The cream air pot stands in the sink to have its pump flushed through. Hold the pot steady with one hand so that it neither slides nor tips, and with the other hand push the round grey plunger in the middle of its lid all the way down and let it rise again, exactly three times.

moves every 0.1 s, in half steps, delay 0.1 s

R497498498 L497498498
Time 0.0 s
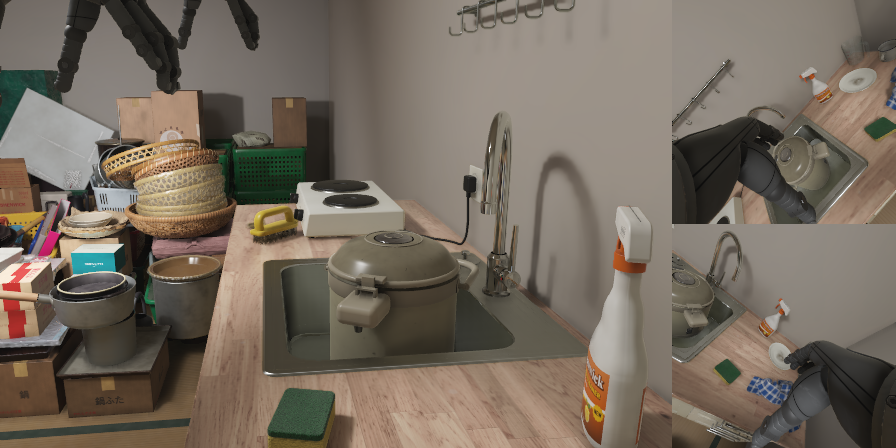C514 R450500383500600500600500497081t513490603i518589604m503590605r489590602l476588586e415435311 L456487463500600500400500503081t513510603i518411604m503411605r489410602l476412586e362460481

R497504498 L497502498
R497514498e502516501 L497514498e500516500
R498530496e500532500 L498530496e500532500
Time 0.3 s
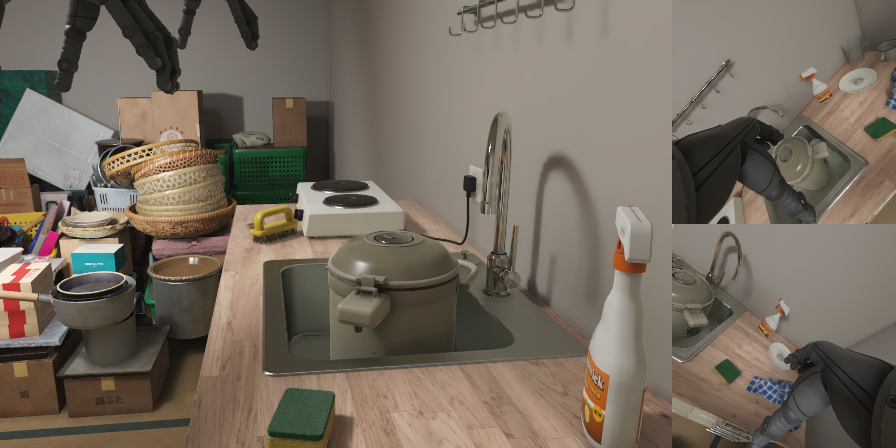C514 R450501383500600500600500497081t513490603i518589604m503590605r489590602l476588586e415436311 L456487463500600500400500503081t513510603i518411604m503411605r489410602l476412586e362461481

R498546496e500548500 L498546496e500548500
R498560496e501554503 L498558496e501556503
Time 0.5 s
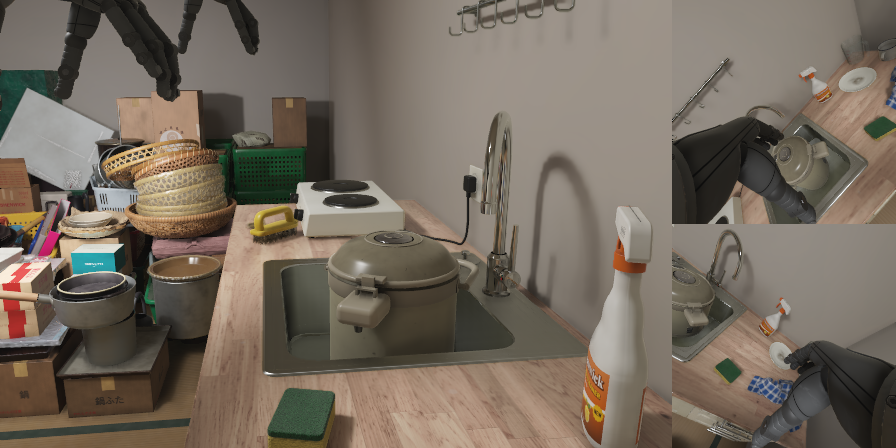C514 R449504383500600500600500497081t513490603i518589604m503590605r489590602l476588586e415440311 L456490463500600500400500503081t513510603i518411604m503411605r489410602l476412586e362465481

R497562498e502554504 L497562498e499558502
R497558498e502554504 L497558498e499556502
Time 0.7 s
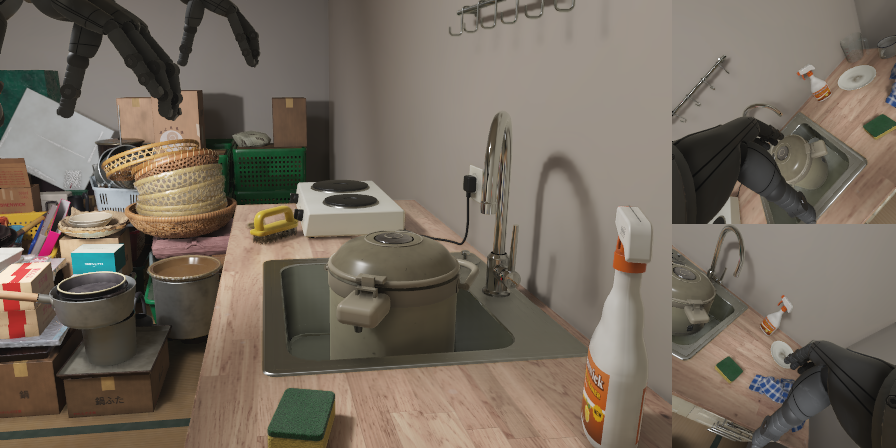C514 R450509383500600500600500497081t513490603i518589604m503590605r489590602l476588586e415444311 L456496462500600500400500503081t513510603i518411604m503411605r489410602l476412586e362470481

R498554499e501552503 L497554498e499554502
R498552496e502552501 L498550496e502552501
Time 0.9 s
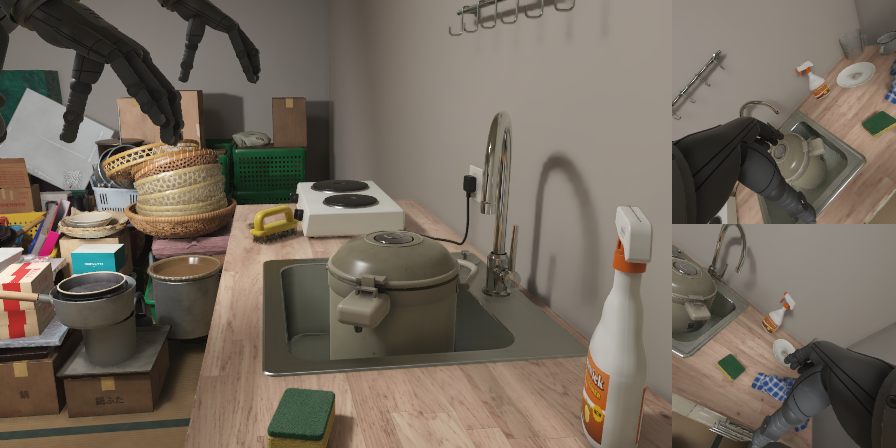C514 R449514383500600500600500497081t513490603i518589604m503590605r489590602l476588586e415449311 L456501463500600500400500503081t513510603i518411604m503411605r489410602l476412586e362474481

R498548496e500552500 L498548496e502552501
R498550496e500552500 L499548497e502552501
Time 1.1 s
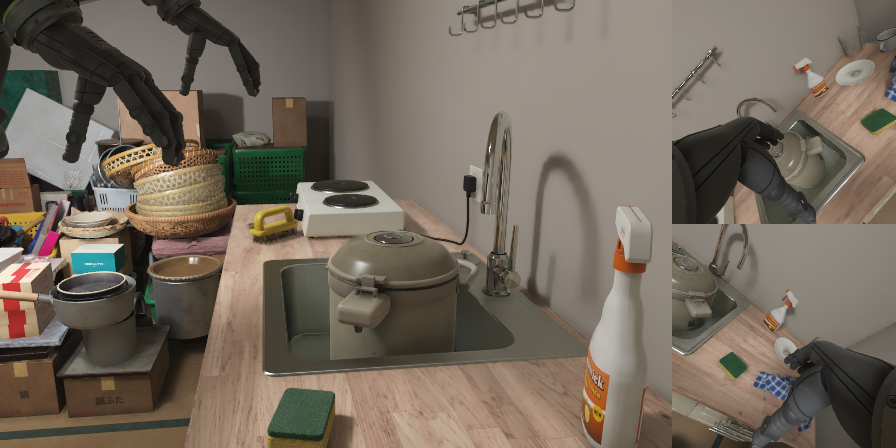C514 R449519383500600500600500497081t513490603i518589604m503590605r489590602l476588586e415453311 L456506462500600500400500503081t513510603i518411604m503411605r489410602l476412586e362479481

R498550499e499552502 L498550499e500552500
R498550499e499552502 L497550498e500552500
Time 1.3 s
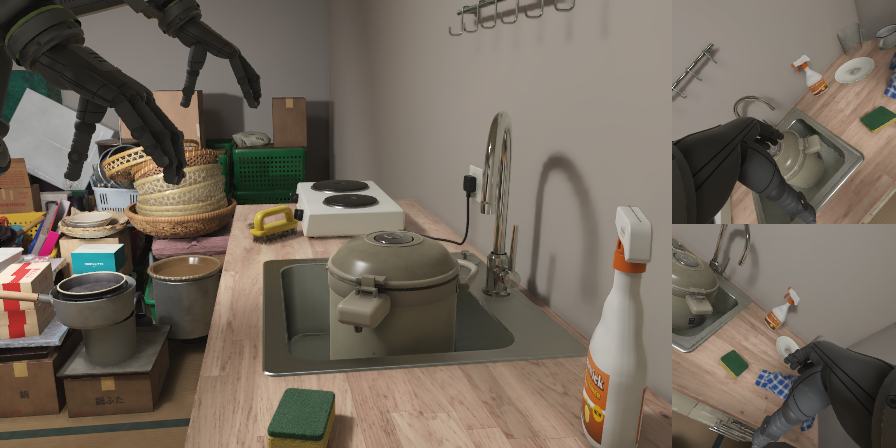C514 R449523383500600500600500497081t513490603i518589604m503590605r489590602l476588586e415458311 L456510462500600500400500503081t513510603i518411604m503411605r489410602l476412586e362483481

R498542499e498552499 L497542498e501550498
R498528496e498542496 L498528496e501540498
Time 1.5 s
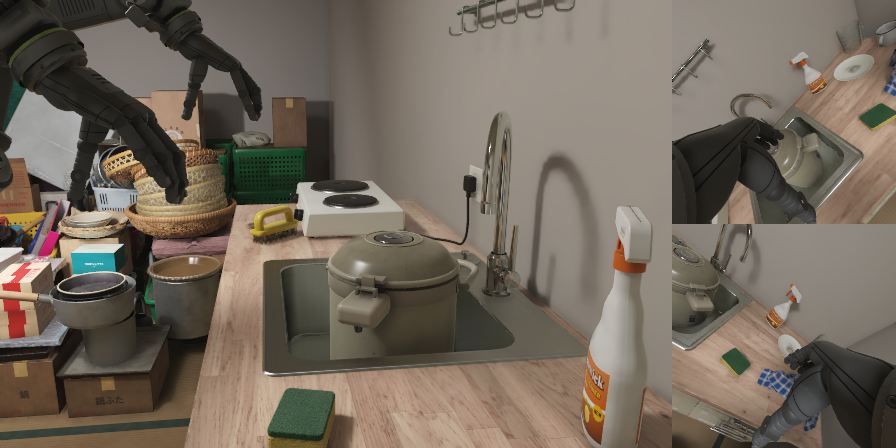C514 R450528383500600500600500497081t513490603i518589604m503590605r489590602l476588586e415462311 L456514463500600500400500503081t513510603i518411604m503411605r489410602l476412586e362488481

L498512496
hold
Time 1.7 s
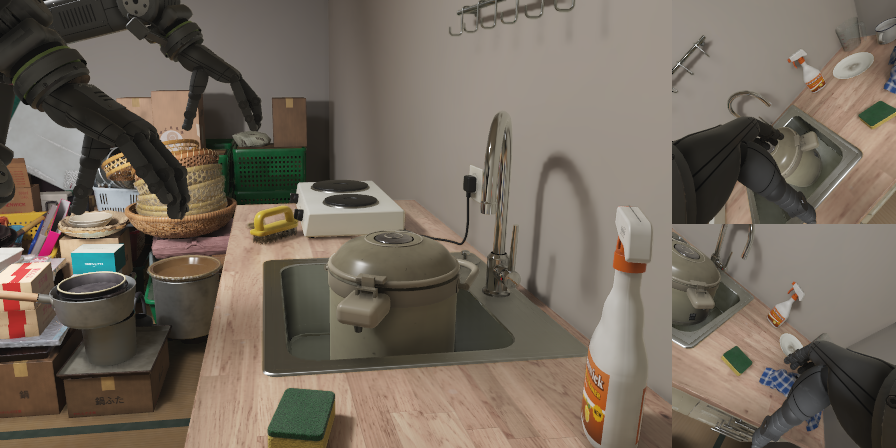C514 R450530383500600500600500497081t513490603i518589604m503590605r489590602l476588586e414465311 L456517463500600500400500503081t513510603i518411604m503411605r489410602l476412586e362490481

R497500498
hold
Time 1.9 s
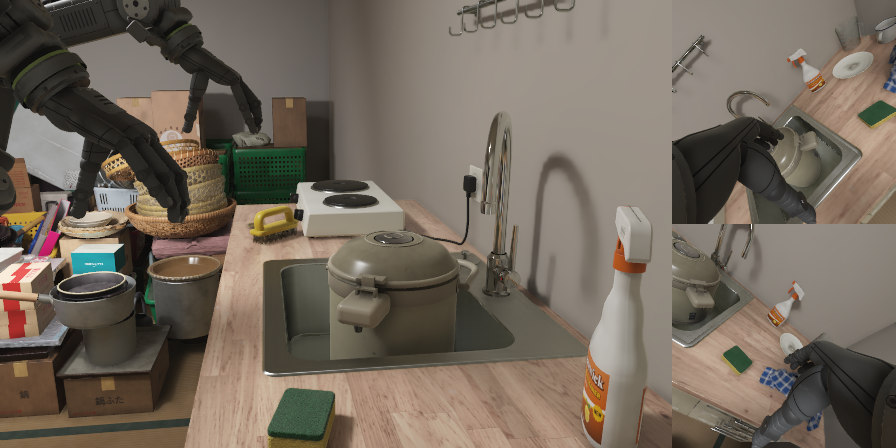C514 R450530383500600500600500497081t513490603i518589604m503590605r489590602l476588586e414465311 L456517462500600500400500503081t513510603i518411604m503411605r489410602l476412586e362490481

hold
hold
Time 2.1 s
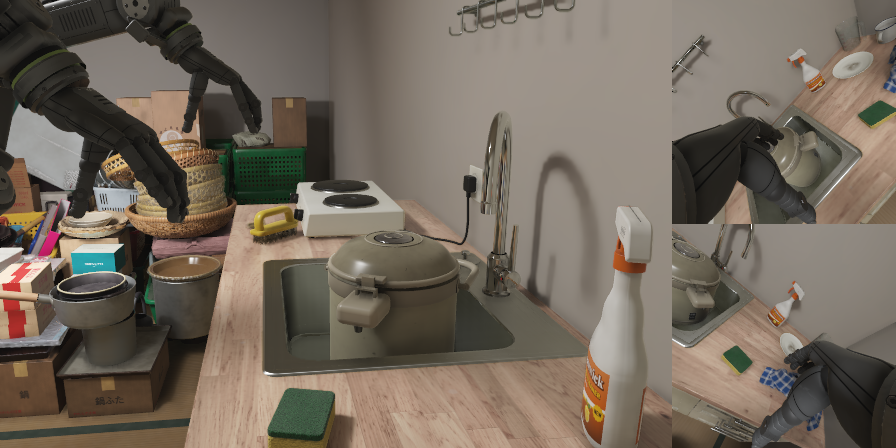C514 R450530383500600500600500497081t513490603i518589604m503590605r489590602l476588586e415465311 L456517462500600500400500503081t513510603i518411604m503411605r489410602l476412586e362490481

Rt503501501i500502499
Rt526517502i501508496m500506499r500502499
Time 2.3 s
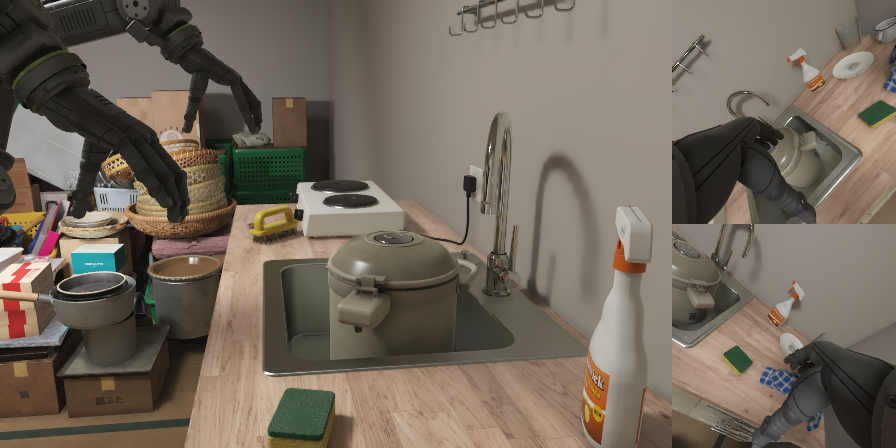C514 R450530383500600500600500497081t513490603i518589604m503590605r489590602l476588586e415465311 L456517462500600500400500503081t513510603i518411604m503411605r489410602l476412586e362490481

Rt547543492i503521488m500515496r499510496l498503498
Rt547567476i504528481m500529488r498517493l495508494
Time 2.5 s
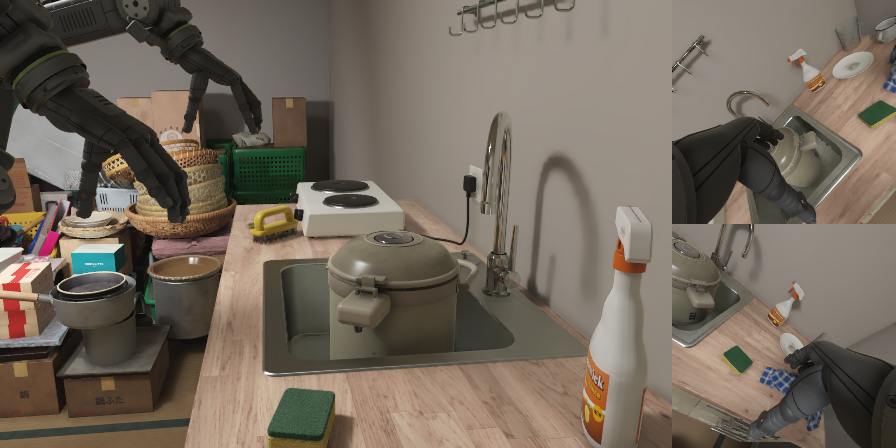C514 R450530383500600500600500497079t537504605i519595602m503596604r489593601l476588586e415465311 L456517462500600500400500503081t513510603i518411604m503411605r489410602l476412586e362490481

Rt519576461i504525480m500529486r496527483l492513489
Rt492560466i502514487m500523485l492514486
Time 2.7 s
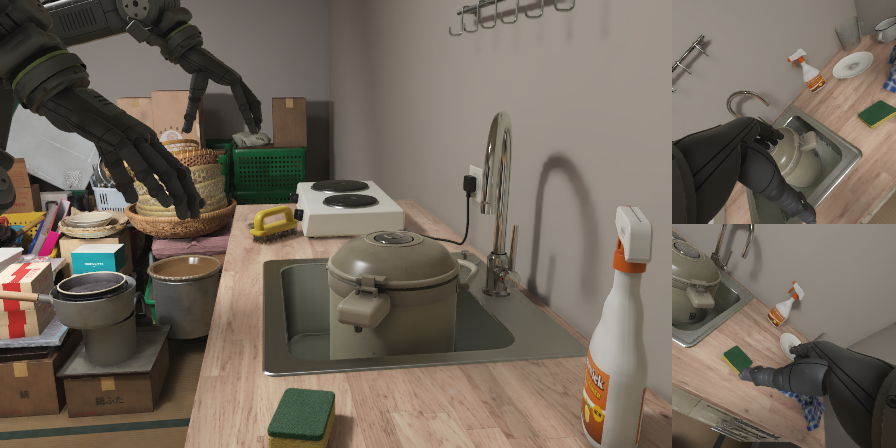C514 R450530383500600500600500497051t567551584i521613590m503617596r487608595l472593582e415465311 L456517462500600500400500503081t513510603i518411604m503411605r489410602l476412586e362490481

Ri501506494l494509490
Rt486514492i501503496m501505494r499506494
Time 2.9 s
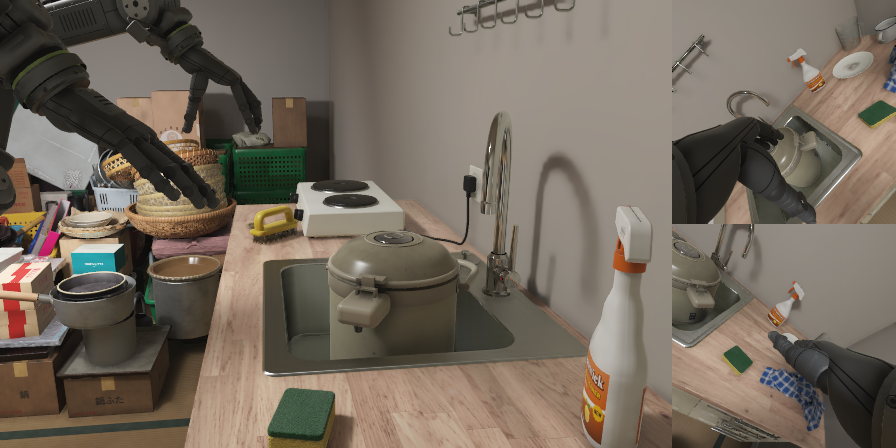C514 R450530383500600500600500497028t555581565i522618585m503627588r486619585l468601575e415465311 L456517462500600500400500503081t513510603i518411604m503411605r489410602l476412586e362490481

Rt491506498i500503497l498503496
R502504504501498498500l499502497 L503500502t500495501i500505501m500505500r500505500l500503502
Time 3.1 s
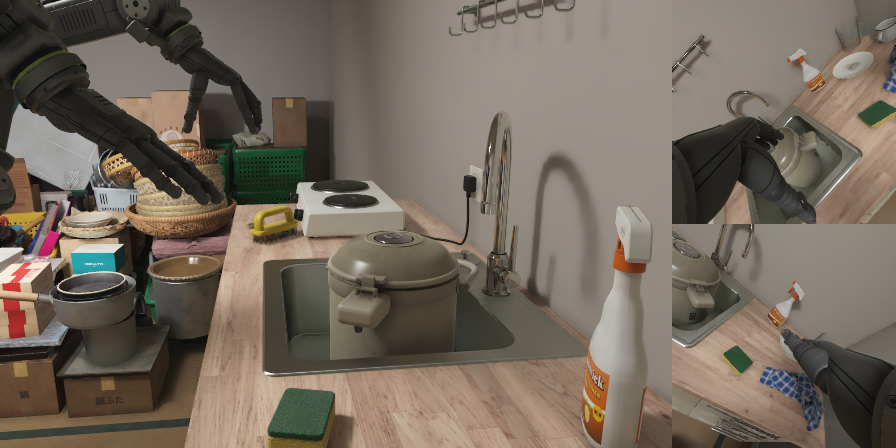C514 R450530383500600500600500497025t549586563i522618584m504628586r485622582l467601575e415465311 L456517462500600500400500503081t513510603i518411604m503411605r489410602l476412586e362490481

R511512516502492497500m500501500 L518504509500498500500t500490501i500510501m500511500r500511500l500508504
R524524533504484493500i501503496r500501499l500502498 L538510518500496500500t500489501i500512501m500512500r500512500l500509504
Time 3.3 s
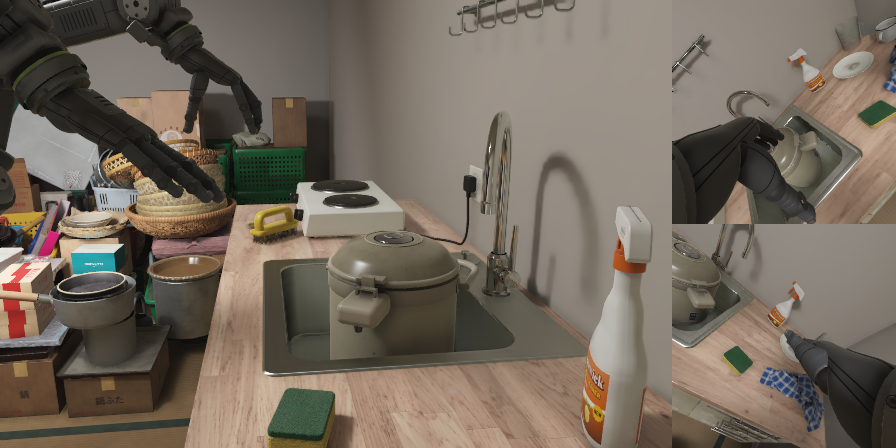C514 R450531384501600500600499499025t547587563i522620583m504629585r485622582l467601574e415466311 L457517463500600500400500503077t513506604i518416605m503415605r490415602l476415587e363490481

R539536552506474490500i501502497 L560518529500494500500t500487500i500512500m500512500r500512500l501509504
R550548568508468486500 L578522538500492500500t500488500i500511500m500512500r500512500l501508502
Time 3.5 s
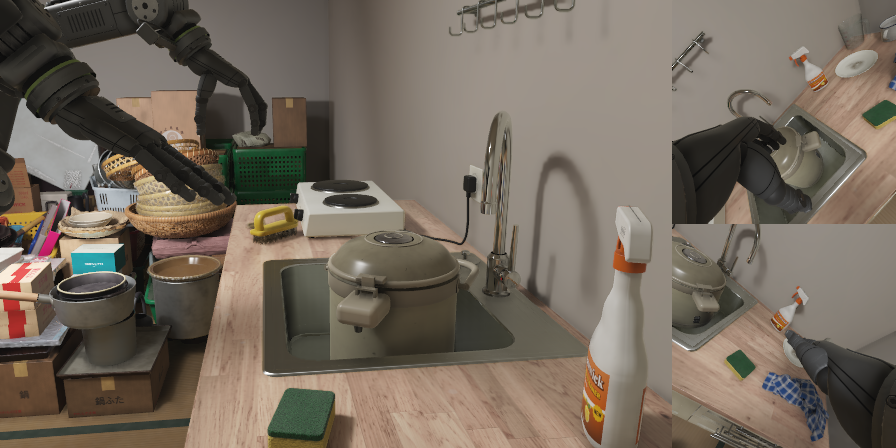C514 R453534388503600502600497505025t547587563i522620582m504629586r485623581l467602573e418467314 L462518465499600500400499501062t513498605i518424606m503423605r490423602l477421590e367490481

R558556577509462485500r500500499l500502498 L588526544501490498500t500488500i500511500m500512500r500512500l500511502
R563560582510460483500i500502498l500502498 L594528545501490498500t500487500i500511500m500512500r500512500l500514501e582488500
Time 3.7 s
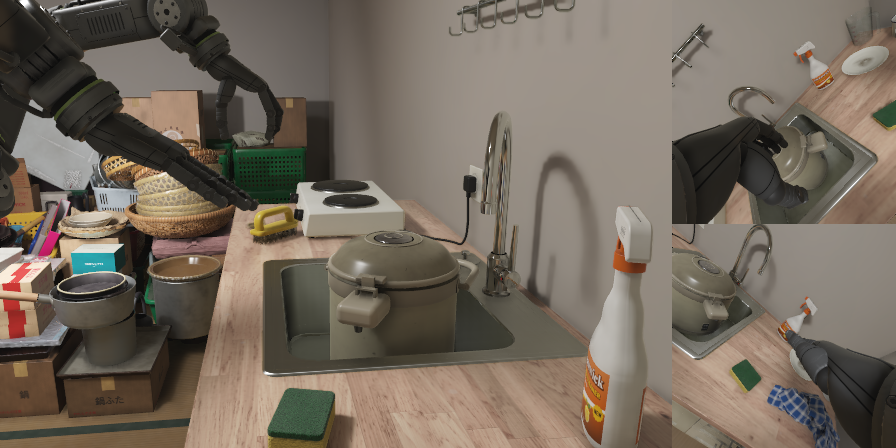C514 R459538395507600504599493516025t547587563i523620583m504629586r485623581l467603572e422470318 L470521469499600500400499498048t513491605i518431606m503431605r490430602l477427592e374489482

R562562584510458483500i500502497e572560543 L595530548501490498500t500497500i500501500m500501500r500505500l500507500e584488497
R562564584510456483500i500502498r500501499e593586532 L596530546501490498500t501484497i500507499m500503499r500505500l500505500
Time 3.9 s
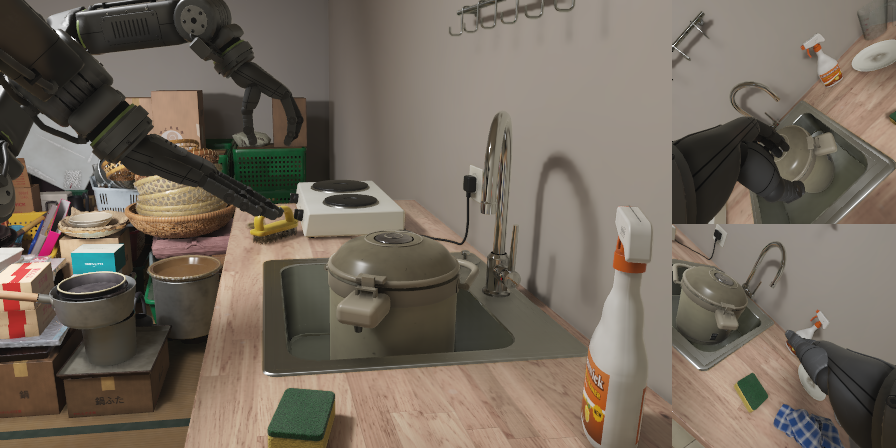C514 R465543402511599508595488527025t547587563i523620582m504629586r485621583l467604570e427474322 L478523473499600500400499495036t513485605i518436606m503436605r490436602l477435592e381488482

R562566584510456483500i500502497r500501499e608612523 L598530547501488498500t500499500i500505500m500504500r500503500l500501500
R563568582513458482500i500502498l500499501e606634517 L598532547502488497500t500497500m500505500r500504500l500503500
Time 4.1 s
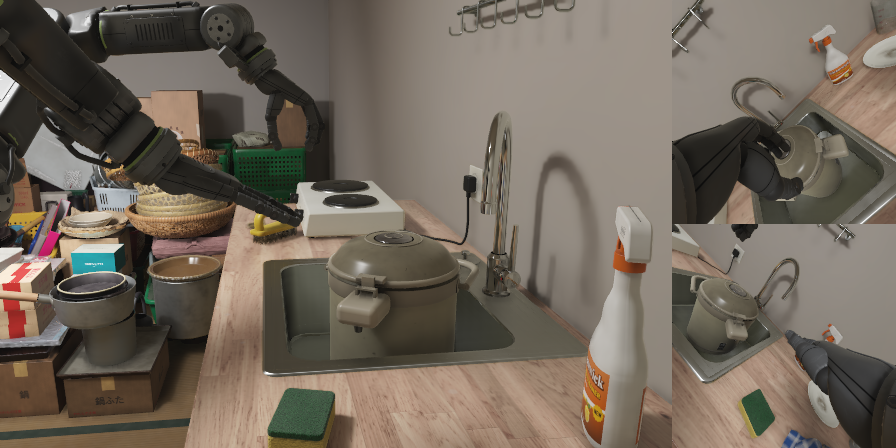C514 R470549410514598512590483539025t547587563i523621581m504629586r485622582l467605570e436482324 L486526477499600500400499492028t513479604i518439605m503436605r490438602l477436592e389487481

R563568582513458482500r500502498e597648517 L598532547502488497500m500504500
R563568582513458482500i500499501e583658517 L595534548502490497500t501486497i500507498
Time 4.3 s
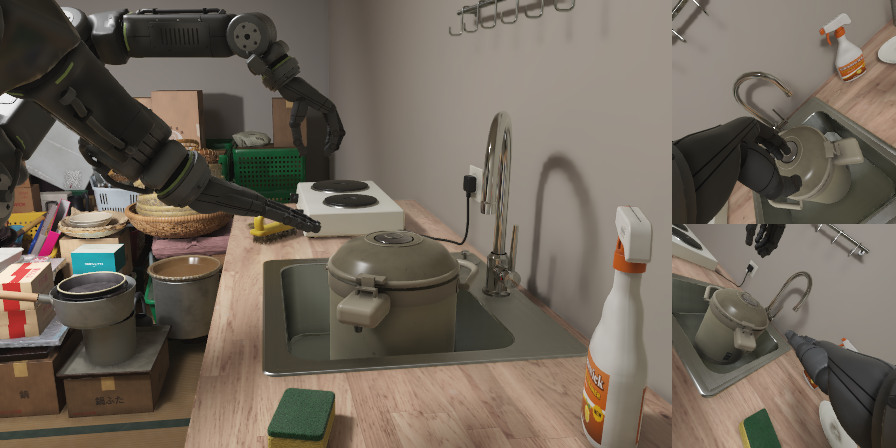C514 R476555417517597517584477549026t547587563i523622580m504629586r485622582l467604571e445494325 L495529482499600500401499489029t513481604i518441606m503439605r490440602l477438592e397487480

R561570581511458481500e566662521 L593534547501490498500t499500500i500500499
R559574580513458482500e549666527 L593538547501490498500t500502500i500499500
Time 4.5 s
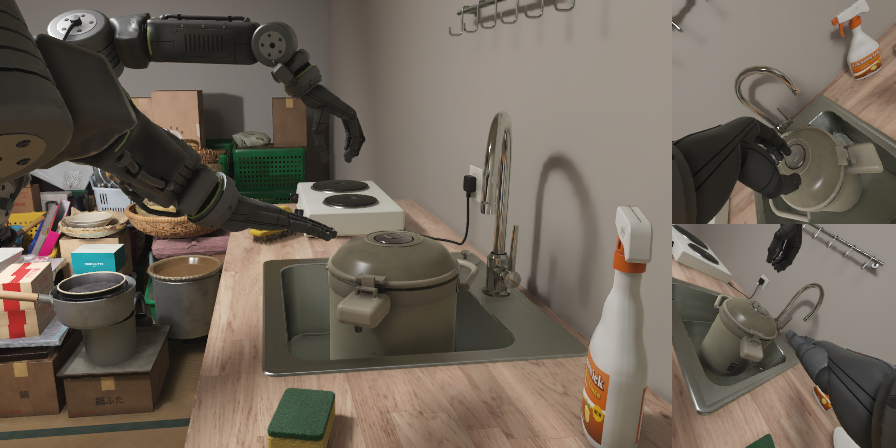C514 R481561425519596522576472559025t547587563i523621581m504629586r485622581l467604571e451507327 L504532486499600500401499486019t513474603i518444604m503440605r490440602l477438592e406489479

R558578577513458482500e531664530 L594540545501490498500
R557580572512460484500e513656536 L589544542501490498500
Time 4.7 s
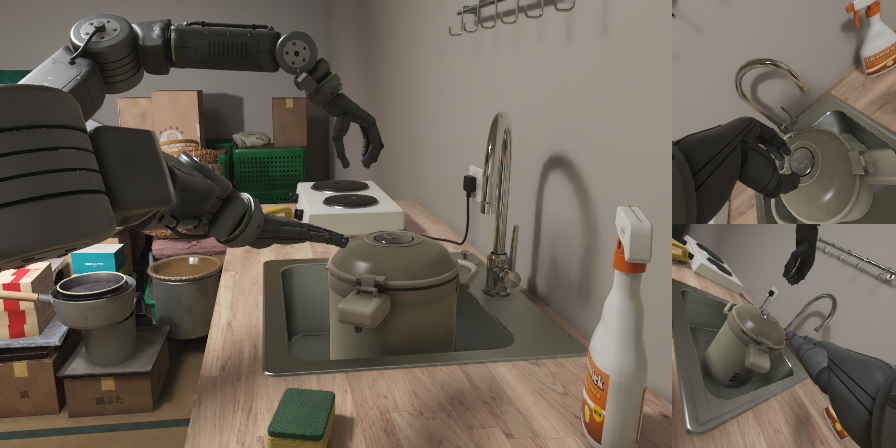C514 R486567432520594527566467567025t547587563i523621581m504629586r485622581l467604571e454521329 L512536490499600500401499483026t513479604i518441605m503440605r490440602l477438592e415492476

R551578563510464483500e499636541 L581546537502490497500
R542572551509468485500e489610542 L566546530500492496500
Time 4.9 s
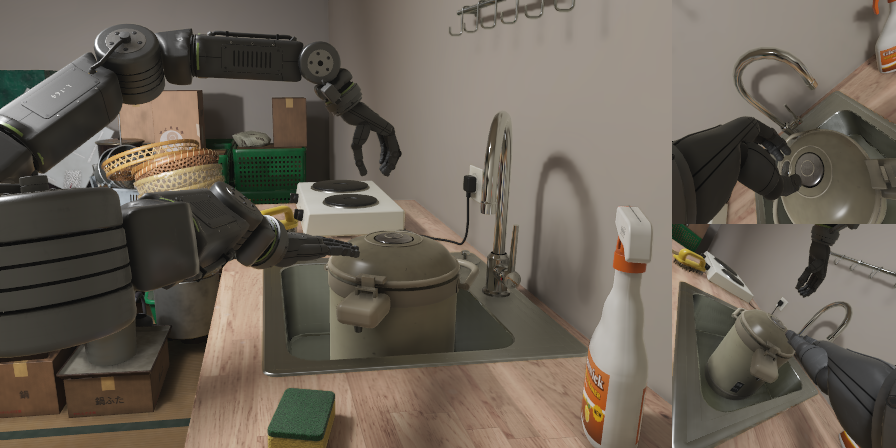C514 R492574438521593532557462573025t547587563i523621581m504629586r485622581l467604571e455533333 L519540494499600500402499480027t513480604i518441605m503440605r490440602l477438592e423496474

R527562537508474486500e485584536 L543542521500494496500
R515544521508482491500e487560525 L525532513501496498500
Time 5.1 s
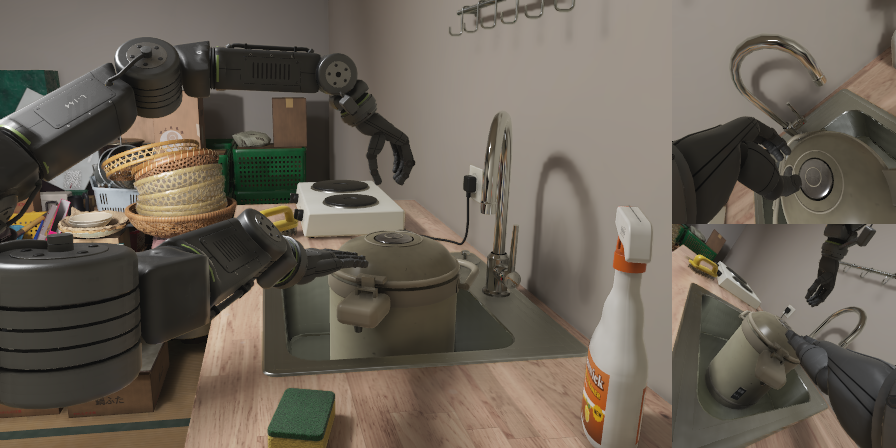C514 R495580442521591535549459577025t547587563i523621581m504629586r485622581l467604571e454540336 L525544496499600500402499478027t513480604i518441605m503440605r490440602l477438592e429500472

R505526508
L501506498501498498500
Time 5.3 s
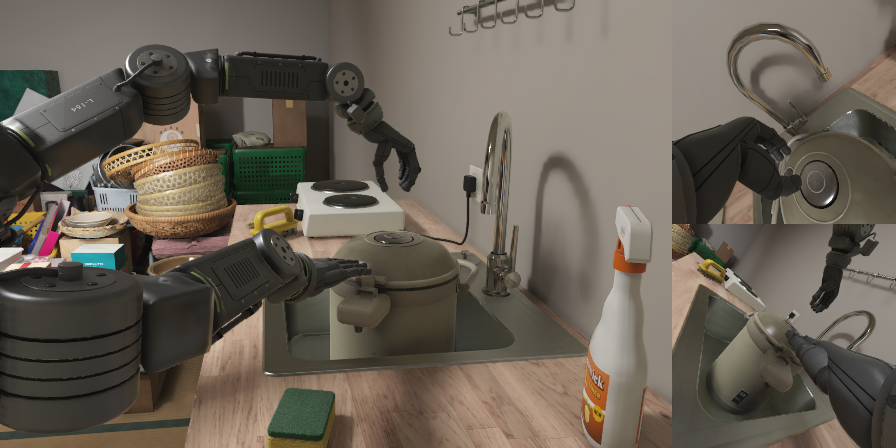C514 R496583443522590538545456578025t547587563i523621581m504629586r485622581l467604571e453544337 L526547497499600500403499477027t513480604i518441605m503440605r490440602l477438592e431502471

R498500496501500498500
R497498498 L496498495
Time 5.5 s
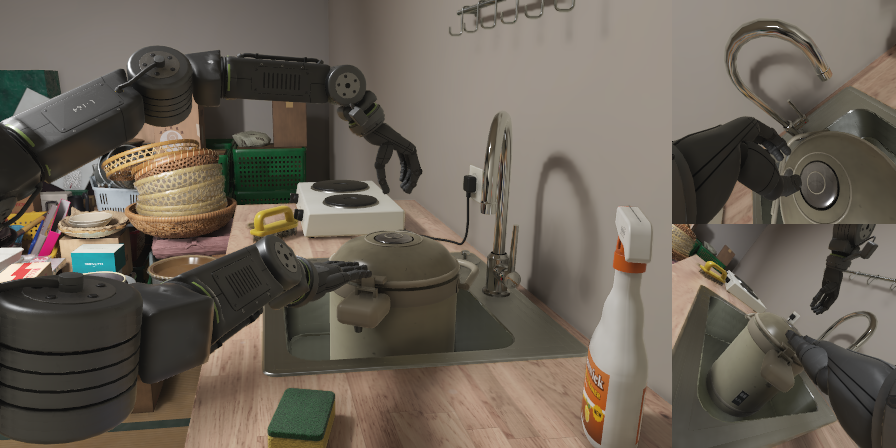C514 R496583443522590538545456578025t547587563i523621581m504629586r485622581l467604571e453545337 L526547497500600500403500477027t513480604i518441605m503440605r490440602l477438592e431502471

hold
hold
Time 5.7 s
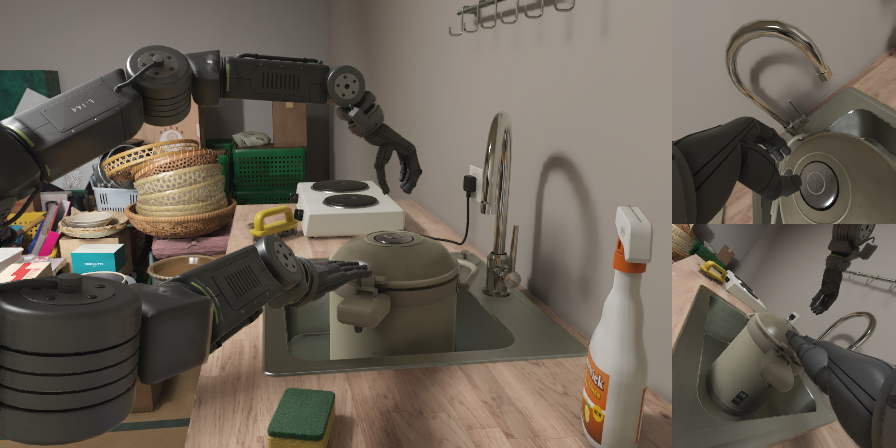C514 R496583443522590538545456578025t547587563i523621581m504629586r485622581l467604571e453545337 L526547497500600500403500477027t513480604i518441605m503440605r490440602l477438592e431502471

hold
R498498496
R496498495 L494496494
R494498494 L492494493
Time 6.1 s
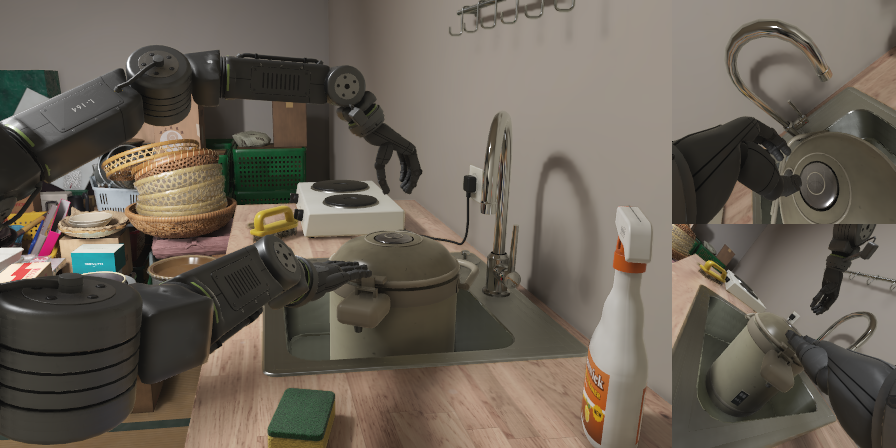C514 R496583443522590538545456578025t547587563i523621581m504629586r485622581l467604571e453545337 L526547497500600500403500477027t513480604i518441605m503440605r490440602l477438592e431502471

hold
hold
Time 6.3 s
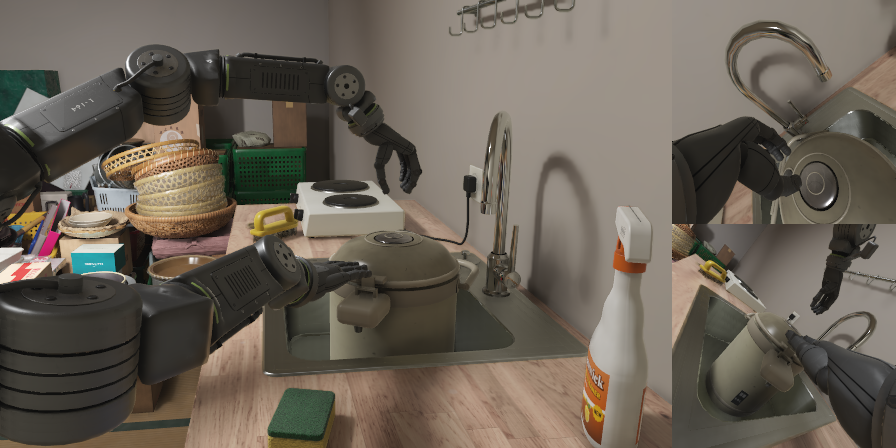C514 R496583443522590538545456578025t547587563i523621581m504629586r485622581l467604571e453545337 L526546497500600500403500477027t513480604i518441605m503440605r490440602l477438592e430501472

hold
hold
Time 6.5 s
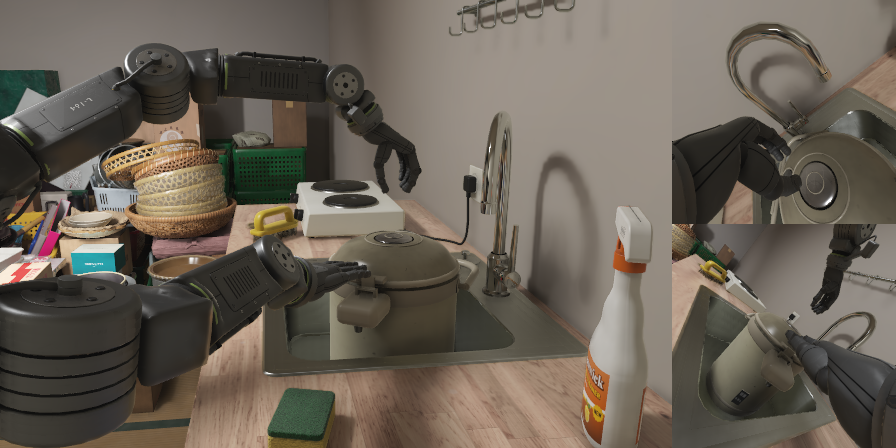C514 R495583443522590538545456578025t547587563i523621581m504629586r485622581l467604571e453545337 L526546497500600500403500477027t513480604i518441605m503440605r490440602l477438592e430501472

R499514502 L497508498t500496500i500505500m500504500r500505500l500504500
R501528505e491522518 L497518498
R502542508e487534522 L497530498i500505500m500504500r500505500l500505500
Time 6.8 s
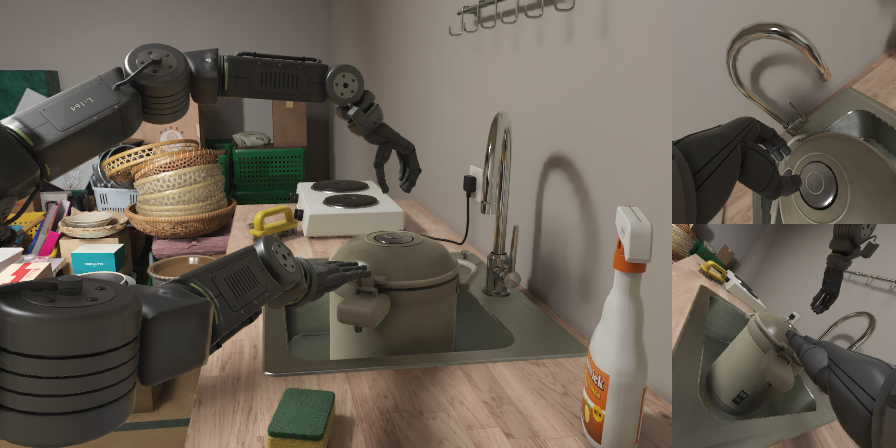C514 R496584443522590538545456578025t547587563i523621581m504629586r485622581l467604571e452546338 L526547497500600500403500477024t513479604i518443605m503442605r490443602l477440592e430502472

R504546509e484536526 L498536496t500497500i500505500m500504500r500505500l500505500
R505546508500500500500e485528528 L499538497t500497500i500505500m500504500r500505500l500505500
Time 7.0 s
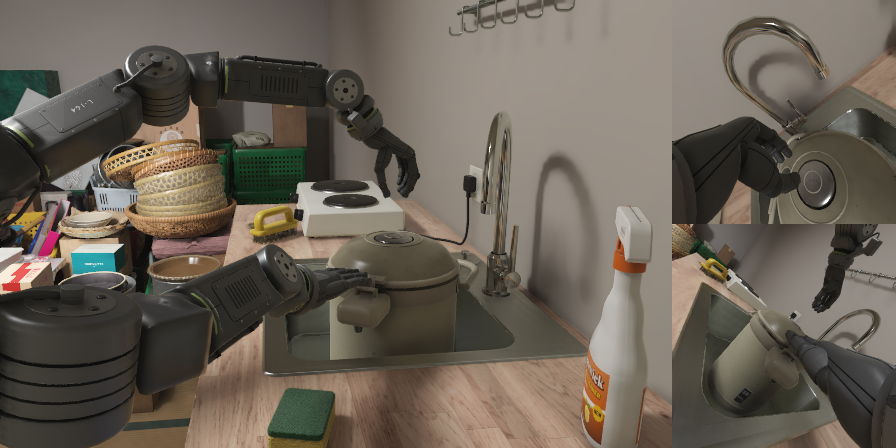C514 R496588444522590538545456578025t547587563i523621581m504629586r485622581l467604571e451550339 L526550497500600500403500477019t513477604i518446605m503444605r490445602l477443592e430503472

R505540508e483522527 L498536496i500505500m500504500r500505500l500505500
R504534505e486516524 L498532496500500500500t500497500i500505500m500504500r500505500l500505500
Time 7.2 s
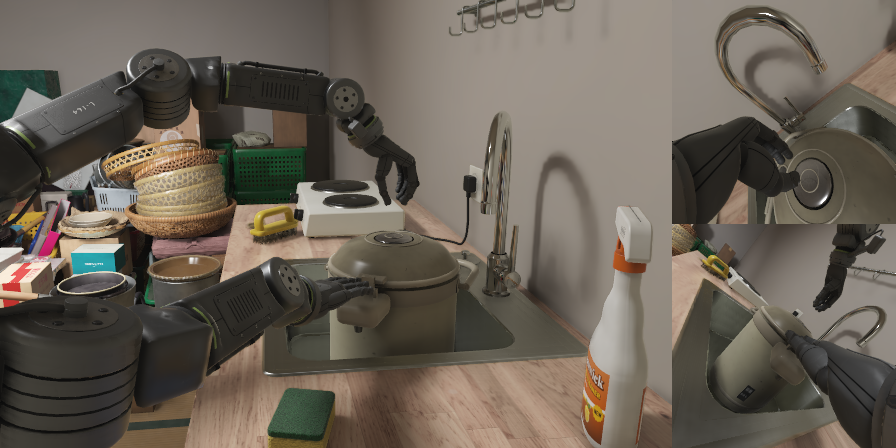C514 R497592445522590538545456578025t547587563i523621581m504629586r485622581l467604571e450552342 L526553497500600500403500477015t513475604i518449605m503447605r490449602l477446592e431504473

R501526503500500500500e489512522 L498526496t499497500i500505500m500504500r500505500l500505500
Re493506515 L498516496t499497500i500505500m500505500r500505500l500506500
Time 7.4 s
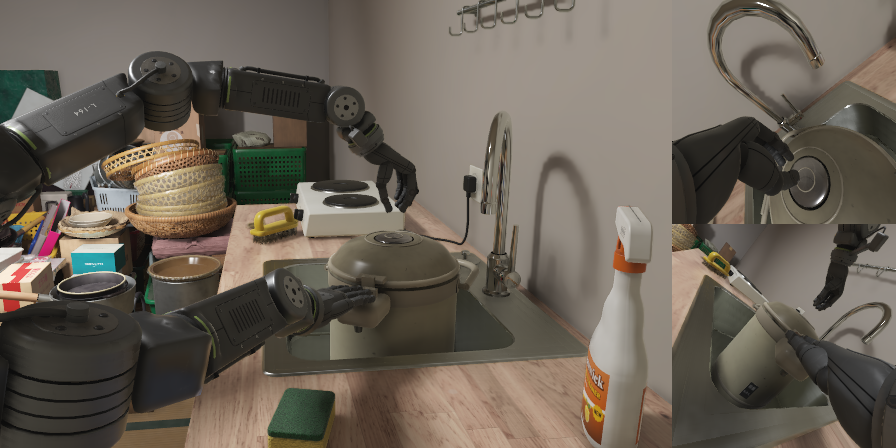C514 R497595446522590538545456578025t547587563i523621581m504629586r485622581l467604571e449553343 L526556497500600500403500477011t513474604i518452606m503449605r490452602l477449592e431505473

R498506499 Lt500497500i500506499m500505500r500506500l500506500
Lt500496500m500505500r500504500
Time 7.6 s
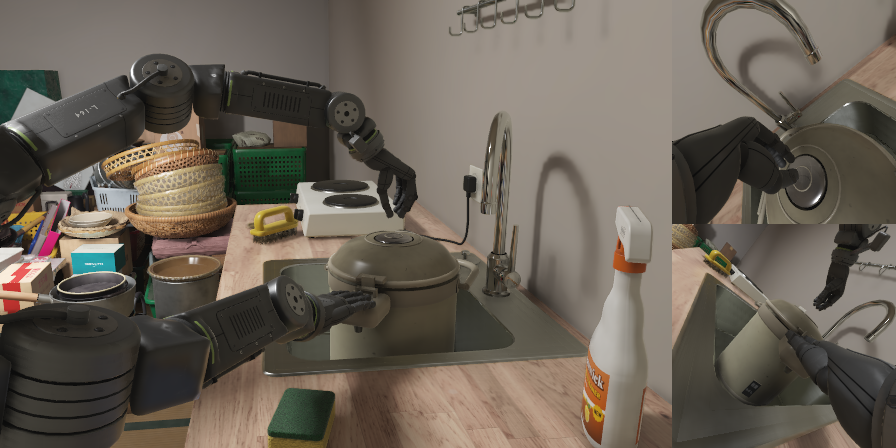C514 R498597446522590538545456578025t547587563i523621581m504629586r485622581l467604571e449553344 L526558497500600500403500477006t512472604i518455606m503452605r490455602l477453592e431505473

R495498497 L495498497i500503500m500505500
Lt500496500m500504500
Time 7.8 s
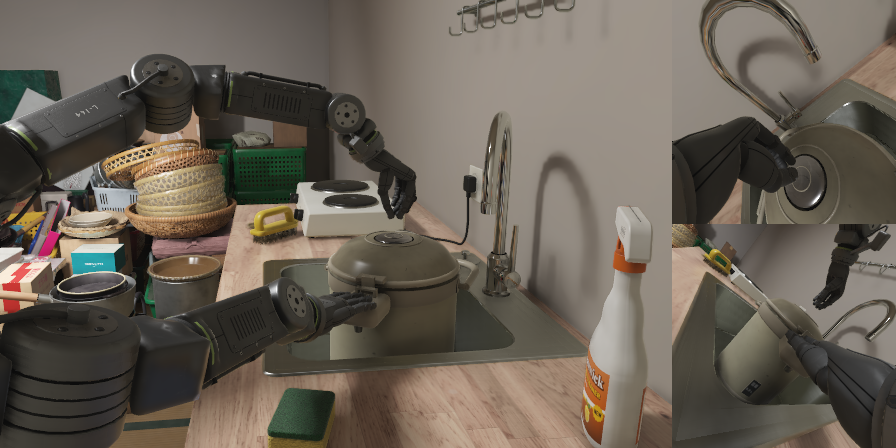C514 R498597446522590538545456578025t547587563i523621581m504629586r485622581l467604571e449553344 L526558497500600500403500477001t513470604i518458605m503455605r489458602l477455592e431505473

Lt500496500
Lt500496500
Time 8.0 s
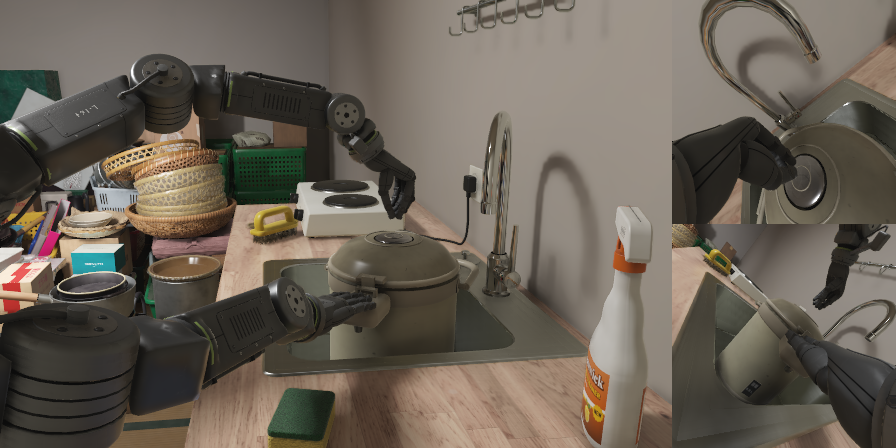C514 R498597446522590538545456578025t547587563i523621581m504629586r485622581l467604571e449553344 L526558497500600500403500477000t513468604i518458605m503458605r490458602l477456592e431505473

R497502498 Lt500495500
R497506498 Lt501495498i500504498m500502499
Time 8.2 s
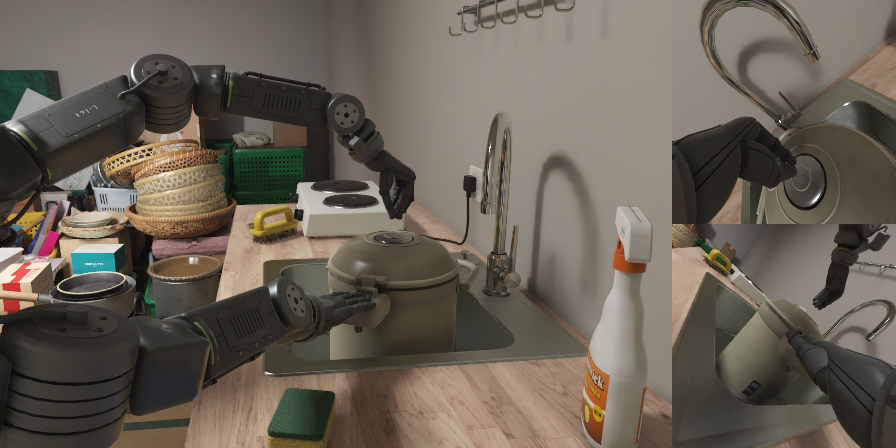C514 R498597446522590538545456578025t547587563i523621581m504629586r485622581l467604571e449553344 L526558497500600500403500477000t512467605i518458606m503458605r490458602l477456592e431505473

Lt502482492i499510495m500505497
R495502497m500499501 Lt501489496i499507498m500503499
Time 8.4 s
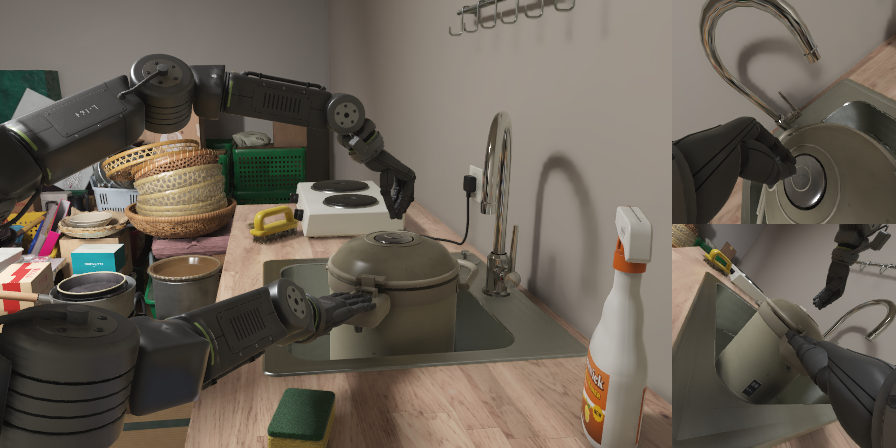C514 R498598447522590538545456578025t547587563i523621581m504630585r485622581l467604571e448554344 L526558497500600500403500477000t512466604i518458605m503459605r490458602l477456592e431505473

Rm500499501 Lt501497499i499502499m500501500
Ri500499501 Li499503499
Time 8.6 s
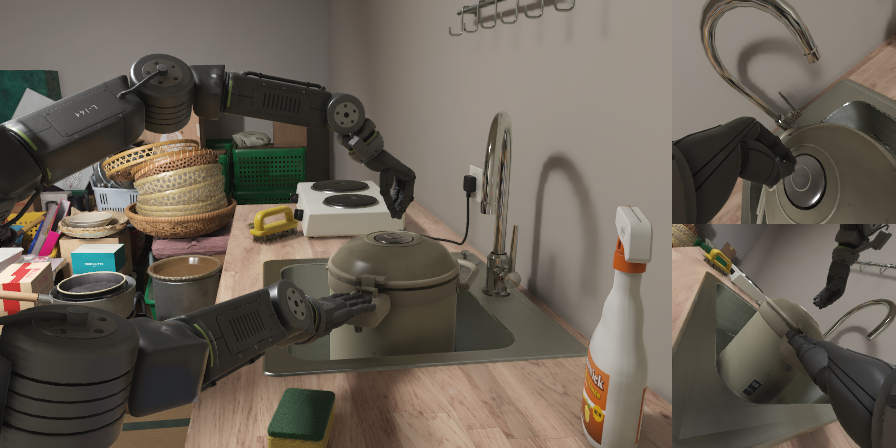C514 R498598447522590538545456578026t547587563i523621580m504630585r485623581l467604571e448554344 L526558497500600500403500477000t512464604i518457605m503459605r490458602l477456592e431505473

Lt501499499i500503499
Rm500499501r500499501
R496506495m500499500 L495508497
R496510495i500499502 L495518497
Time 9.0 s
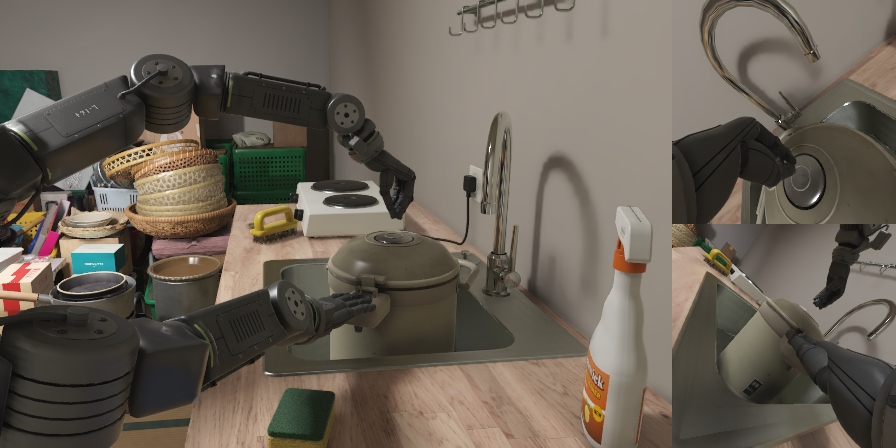C514 R498598447522590538545456578026t546587563i523621580m504630585r485622582l467604571e448554344 L526558497500600500403500477000t512465604i518458605m503459605r490458602l477456592e431505473

R495512497i500498502m500498501r500500499 L497532498t501496499i499503499
Rm500498502r500498501 L498540496
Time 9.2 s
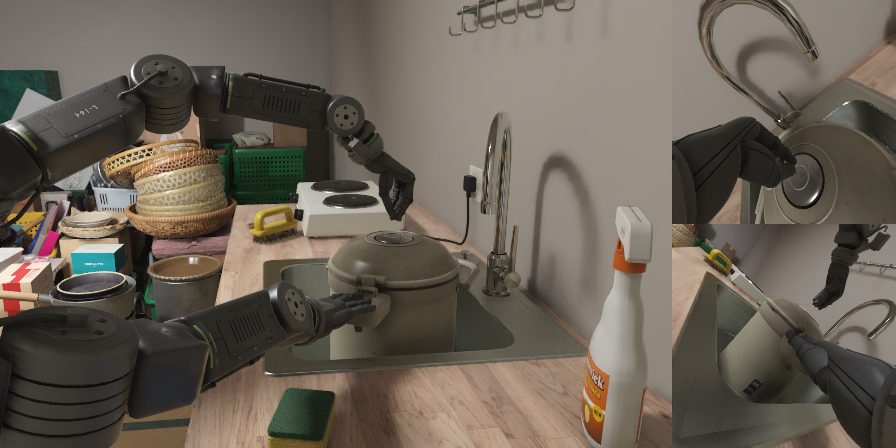C514 R498598447522590539544455578026t546587563i523622579m504630583r485623580l467604571e448554344 L526560497500600500403500477000t512466604i518458605m503459605r490458602l477456592e431506473

Ri500498502m500499501r500499500 L498542496
R496506495i500496504m500499502r500498502 L498538496
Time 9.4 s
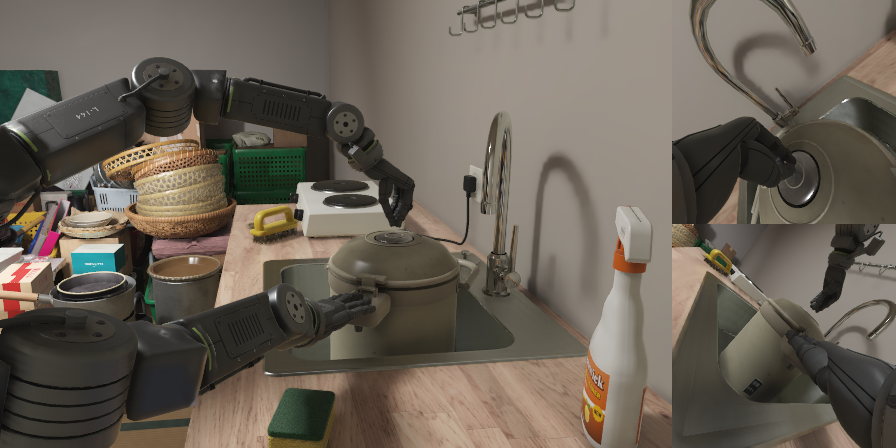C514 R498599447522589539544455578027t546587563i523622579m504631583r485624580l467604571e448555344 L526564497500600500403500477000t512465604i518458605m503459605r490458602l477456592e431507474

Ri500497504m500498503r499498501 L497536498
Rr499497502 L498536496
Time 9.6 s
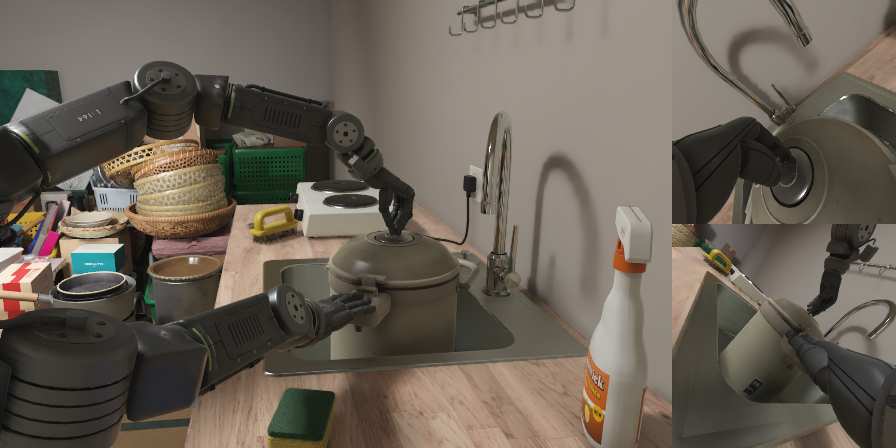C514 R498599447522589539544455578027t546587563i523622579m504631582r485624579l467604571e448555344 L526567497500600500403500477000t512465604i518458605m503460605r490458602l477456592e432508474

Rm500497504r500497502 L497538498t501493498i499505498
Ri500495506m500497504r500497501 L497538498t502486495i499509497m500502499
